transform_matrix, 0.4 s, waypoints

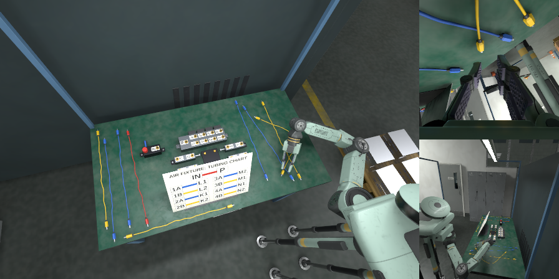R 498 125 66, -70 30 -65, -63 -68 37, 27. Base. Camera 277 730 1189, 39 -18 -90, -27 -96 8
matrix: 0.336 -0.634 -0.696 0.498 -0.671 -0.680 0.295 0.125 -0.661 0.368 -0.654 0.066; gripper: 0.027
base: 0.000 0.000 0.000

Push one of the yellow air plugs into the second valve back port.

matrix: 0.358 -0.636 -0.684 0.497 -0.686 -0.676 0.270 0.127 -0.634 0.372 -0.678 0.042
